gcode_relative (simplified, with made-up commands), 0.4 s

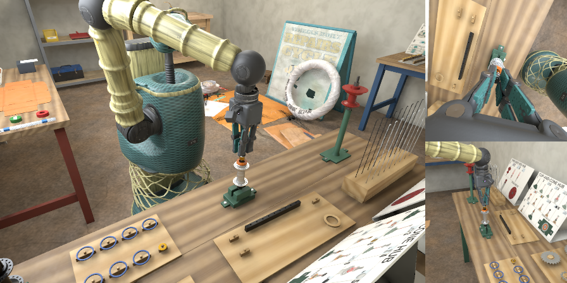R 657 -164 203, 1 0 -100, -99 12 -1, 11. Base. Camera 1082 -671 622, -63 57 -52, 67 74 0

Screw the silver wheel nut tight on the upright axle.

G91 G1 X0.1 Y0.3 Z-0.1 A0.1 B0.0 C-10.7 S0.0
